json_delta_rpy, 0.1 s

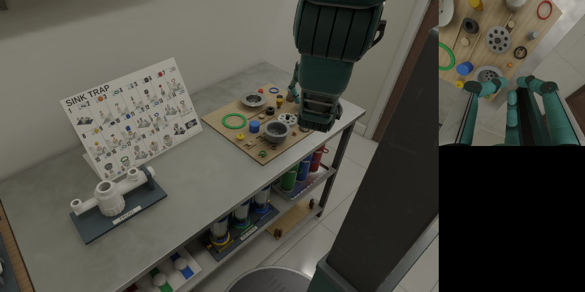R 361 -377 158, 0 0 -100, -99 -12 0, 21, tips 0 -19 152, 16 9 152, -16 9 152. Base. Camera -164 406 783, 58 -45 -68, -62 -78 -2

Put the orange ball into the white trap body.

{"arm": {"position": {"x": 1.5, "y": 1.7, "z": -19.2}, "rotation": {"roll": 0.0, "pitch": 0.0, "yaw": 0.2}}}
